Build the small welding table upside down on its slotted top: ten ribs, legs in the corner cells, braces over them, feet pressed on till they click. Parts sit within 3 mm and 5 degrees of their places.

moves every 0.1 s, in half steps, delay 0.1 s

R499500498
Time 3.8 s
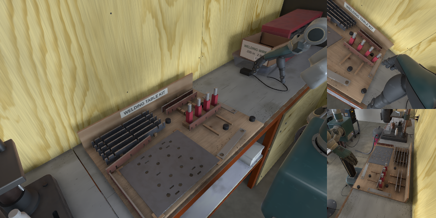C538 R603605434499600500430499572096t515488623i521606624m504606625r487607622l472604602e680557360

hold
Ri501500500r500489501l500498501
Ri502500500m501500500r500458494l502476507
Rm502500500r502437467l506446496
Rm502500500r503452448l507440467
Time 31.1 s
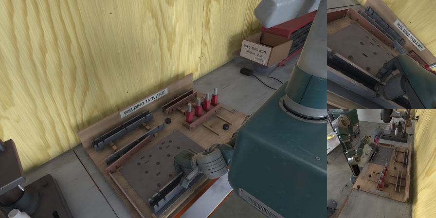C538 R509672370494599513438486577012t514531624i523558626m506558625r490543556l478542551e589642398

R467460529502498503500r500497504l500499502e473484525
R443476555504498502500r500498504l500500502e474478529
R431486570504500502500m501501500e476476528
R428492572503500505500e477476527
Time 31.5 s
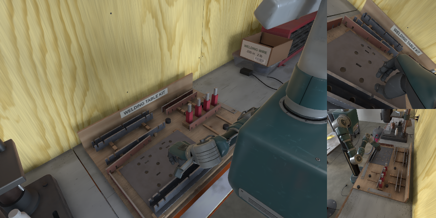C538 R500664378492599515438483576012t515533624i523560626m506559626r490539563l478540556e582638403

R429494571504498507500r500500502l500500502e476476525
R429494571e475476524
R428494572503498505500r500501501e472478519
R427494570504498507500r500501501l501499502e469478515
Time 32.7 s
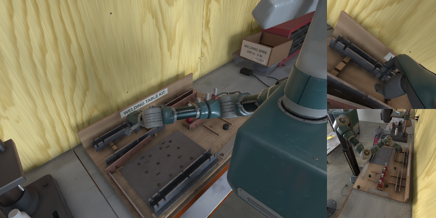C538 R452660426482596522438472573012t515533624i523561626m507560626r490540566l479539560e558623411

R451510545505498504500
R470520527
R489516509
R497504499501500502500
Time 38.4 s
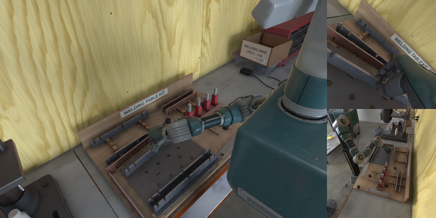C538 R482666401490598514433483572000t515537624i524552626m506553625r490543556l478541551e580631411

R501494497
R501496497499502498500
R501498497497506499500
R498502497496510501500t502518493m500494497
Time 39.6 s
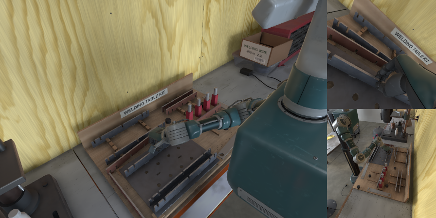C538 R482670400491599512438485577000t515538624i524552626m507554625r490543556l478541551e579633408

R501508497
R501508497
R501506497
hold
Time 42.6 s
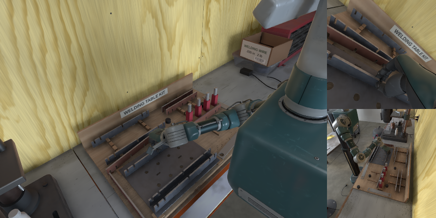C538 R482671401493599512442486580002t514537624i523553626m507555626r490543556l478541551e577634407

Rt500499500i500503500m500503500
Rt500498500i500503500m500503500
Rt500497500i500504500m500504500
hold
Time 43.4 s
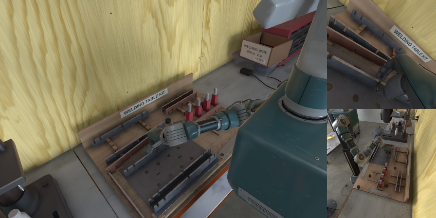C538 R482669401493599511442487580015t514531624i523561626m507562625r490542558l478541553e577633408

R426466551482494488500t500496500r500500504l500500503e433460523
R409476563478492486500r500500502l500500502e419458515
R412482559478492486500r500500502l500500502e418460506
R433496544483492489500
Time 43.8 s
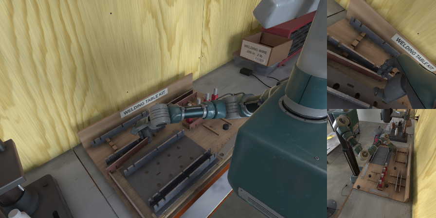C538 R469662410502600499438502578031t515524624i523570626m507570625r490541564l478540558e564626411

R458512528490494492500r500499501
R483514511495498496500r500499501
hold
hold
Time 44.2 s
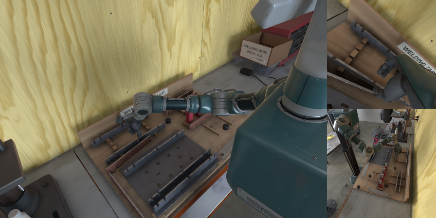C538 R458663417509599489435514575032t515523624i523570626m507570625r490540566l478539559e554621411

hold
R499500498
hold
R499506498t500505500i501493500m499495500
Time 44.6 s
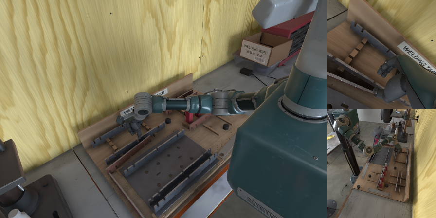C538 R459663417508599490435513575032t515523624i523570626m507570625r490540566l478539559e554622411

R501516497
R501526497t500505500i500493500m500495500
R501526497t500505500i500493500m500495500
R501524497t500504500i500493500m500495500
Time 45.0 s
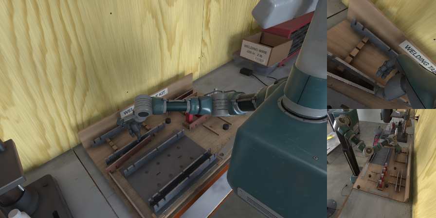C538 R458666417508599490435513575021t515528624i524563626m506565625r490540566l478539559e554623410

R501522497t500504500i500493499m500494500
R501516497t500505500i500492499m500494500
Rt500505500m500494500
Rt500505500m500494500
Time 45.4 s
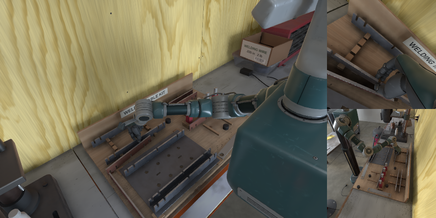C538 R459671417508599490435513575007t515534625i524554626m506558626r490540566l478539559e554624409

R499500496t500500499i499500500m500494500
Rt500507497i498496498m500498498
R501500497t501515495i498493497m500497496r500500497l501500498
Rt502520493i498491496m499495495
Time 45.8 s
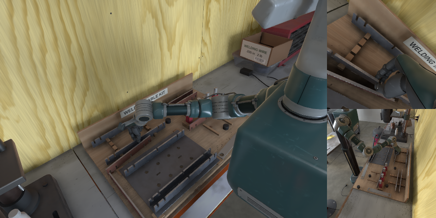C538 R458671417508599490435513575002t515535624i523552625m506553625r490540566l478539559e554624408

Rt502518494m499495497r500500497l501500497
Ri497490496r500500497
R501488497l500500498
R501468497r500500497l500500498
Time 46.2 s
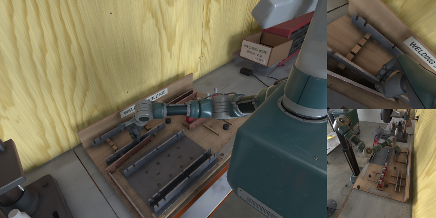C538 R459671417508599490435513575000t515537624i524552625m506553624r490540562l479539556e554624408

R501446497503500501500
R503430493t501515494m500494497r500501497l500501498
R524434482504498502500e516484521
R554460466508496504500l500501498e549500520
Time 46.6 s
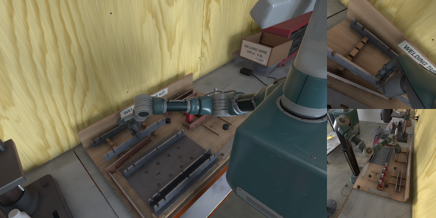C538 R459663417508599491436512575000t515538624i523553626m506553624r490540559l479540554e554622410

R574492456511496505500r499501498l500501498e568518512
R577518454511496505500e572526503
R559530463511498505500e558524497
R531534477507498503500r500502499e537518495
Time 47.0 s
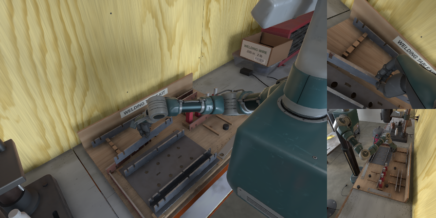C538 R473660409504600498433504574000t515537624i523552625m506553624r490542556l478541551e567625413

R509526489504498502500e516510494
Re506502498
R501500497
hold
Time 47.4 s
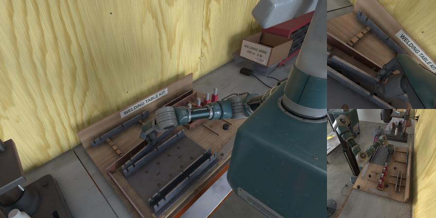C538 R477666407502600501432500574000t514537624i523552625m506553624r490543556l478541551e573628412

hold
hold
R501496497501506502500
R501498497502512503500
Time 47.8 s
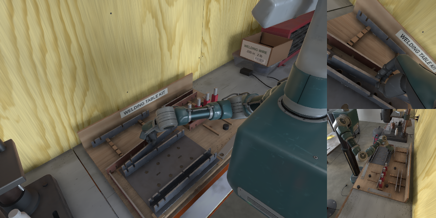C538 R477667407502600501432500573000t514537624i523552625m506553624r490543556l478541551e573628412

R501498494503514505500
R501498494505512504500
R501498494504508502500
R501496497
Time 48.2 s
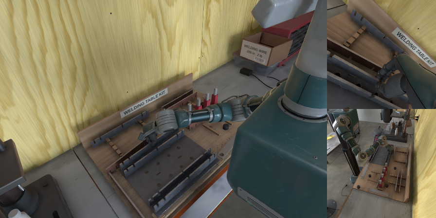C538 R477667407499600503439497579000t514537624i523552625m506553624r490543556l478541551e572630410

hold
hold
R501500497
R501508497
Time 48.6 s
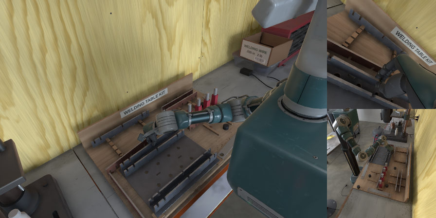C538 R477667407499600504440496580000t514537624i523552625m506553624r490543556l478541551e572630410

R501510497
R499506496
R499504496
R501506497
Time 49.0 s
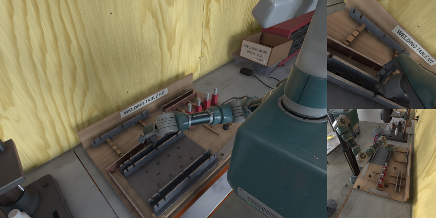C538 R477670407499600504440496580000t514537624i523552625m506553624r490543556l478541551e573631409

R501506497
R501502497
R501500497
hold
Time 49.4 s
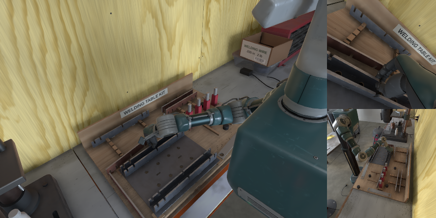C538 R477671407499600504440496580000t514537624i523552625m506553624r490543556l478541551e573631409

Rt503516495i498490496m499495498
hold
R501504497t502512496i498492497m500496498
R501502497t500504499i499497499m500498499
R501500497t500499500i500501500m501500500
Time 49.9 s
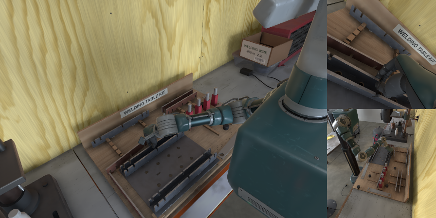C538 R477671407499600504440496580000t514537624i524552625m506553625r490543556l478541551e573631409

R499500498t500499500i500501500m500501500
Rt500498500i500502500m500502500
R499500498i500503500m500503500
Rt500498499i500503500m500503500
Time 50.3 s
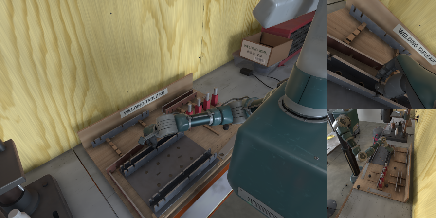C538 R477671407499600504440496580005t514534624i524554626m506555625r490543556l478541551e573631409

Rt500498499
hold
R501496497501500502500t501498500i500505500m500503500r500499502l500499502
R501480497t501499501i500506500r500496504l501497503
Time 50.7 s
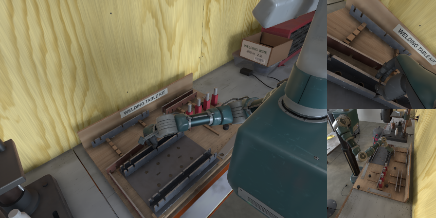C538 R477671407499600504440496580011t514532623i524557626m506558625r490543556l478541552e573631409

R496464501504498502500t501500501m500503501r500499505l501498505
R474460519511498509500i500502500r500499503e486482514
R453468541519498514500r500501504
R437480554523496516500m500501500r500501503l500500502
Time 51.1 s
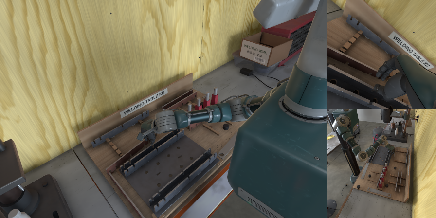C538 R473665410494599510440489579015t515532624i524562626m506561626r490541561l479539556e571629410

R432488557522496519500r500500503
R431492558522496519500l500500502
R431492558523496521500e467490498
R431492558523496521500r500499501l500500502e465488497
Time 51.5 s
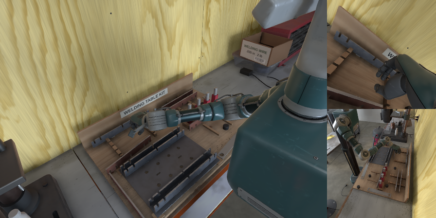C538 R456662425479594527441466573015t515532624i524562625m506562625r490541564l478539559e563627410

R432492560523496521500r500499501e462492494
R432494557523496521500r500500501e459494489
R438498551522498519500r500500501
R455510537517498515500l501500500
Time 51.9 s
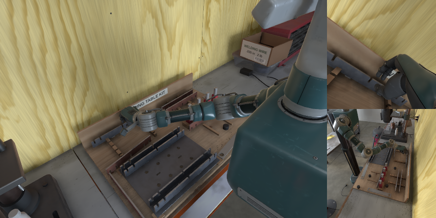C538 R443661437467586539444449565015t515532624i524562625m506562625r490540566l478539560e557625409

R474520519512498511500
R490516507
hold
hold
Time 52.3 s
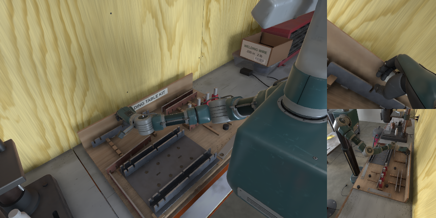C538 R437663441461581545447441561014t515532624i524562625m506561625r490540566l479539560e552626406

hold
hold
R500512500
R500522500m500502501
R500522500
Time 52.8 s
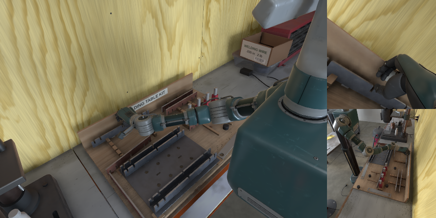C538 R437665442461581545447441561014t515532624i524562625m506560625r490540566l479539560e552627405

R499516498503500501500
R499516498m501503501
R499516498500500500500
R499514498m500504501
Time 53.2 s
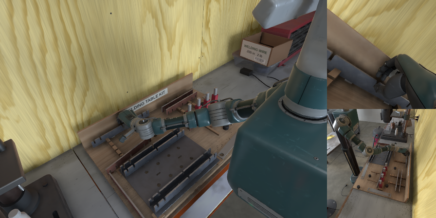C538 R437669442461580546448440560014t515532624i524562625m506560625r490540566l479539560e551628403

R499514498
R499516498
R500516500
hold
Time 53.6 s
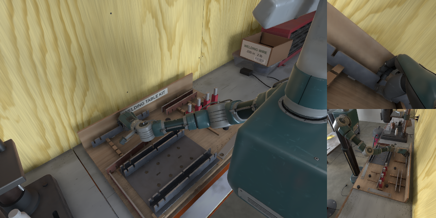C538 R437673442461580545448440561015t515532624i524562625m506561625r490540566l479539560e551629402

hold
Rm501504501
hold
Rt500503500i500497500m500499501
R497500499t500505500i500495500m500496500
R496500501t500505500i500494500m500495500
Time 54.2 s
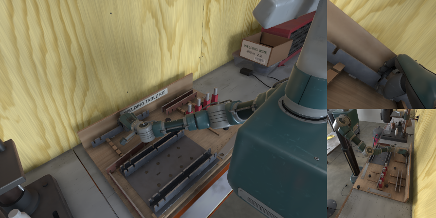C538 R437673442461580545448440561010t515534625i524560626m506559626r490540566l479539560e550629401

Rt500505500i500494500m500495500
Rt500504498i500498499m500499499
R501498497t501511496i499496498m499497498r500500498l500500498
Rt502518493i498493496m499494496r500500497
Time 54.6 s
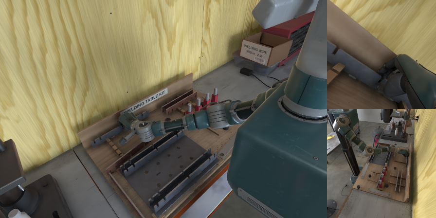C538 R437673442461580545448441561007t515535625i524557626m507557625r490540566l479539560e550629401

Rt502518493i498493497r500500497l501500497
Rm500493497r500500497
Rr500500497l501501497
Ri499493498r500500497
